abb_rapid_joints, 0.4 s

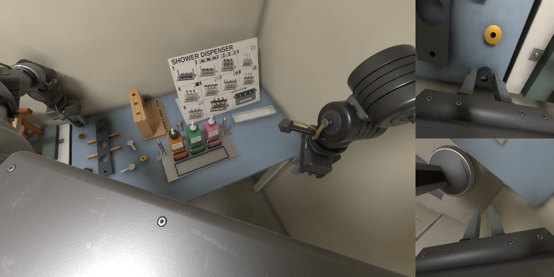R joints 119 20 -120 139 -57 4 116, 361 -163 235, 0 0 -100, 100 -4 0, 20. L joints 73 63 -120 37 -53 28 116, 404 757 23, 0 1 -100, -63 77 0, 33. Torso joints 796. Base. Camera 116 21 676, 50 15 -85, 29 -96 0
T_ROB_R: MoveAbsJ [118.6,19.7,-119.7,139.3,-57.4,3.9,115.9], vmax, fine, tool0;
T_ROB_R: g_MoveTo 19.5;
T_ROB_L: MoveAbsJ [73.2,62.8,-120.0,37.5,-52.6,28.1,116.0], vmax, fine, tool0;
T_ROB_L: g_MoveTo 33.0;
Set_torso [795.5];
Set_base [0.0,0.0,0.0];

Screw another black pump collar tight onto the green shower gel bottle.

T_ROB_R: MoveAbsJ [118.6,19.7,-119.7,139.2,-57.4,4.0,115.7], vmax, fine, tool0;
T_ROB_L: MoveAbsJ [89.8,73.5,-115.1,65.0,-66.5,10.0,115.1], vmax, fine, tool0;
T_ROB_L: g_MoveTo 0.0;
